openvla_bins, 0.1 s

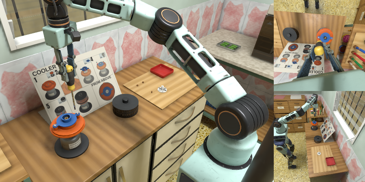R -250 -65 811, -3 80 59, -44 53 -73, 31. Base. Camera 1637, 3 -81 -59

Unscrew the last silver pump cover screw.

126 129 127 125 159 151 41 128 128 128
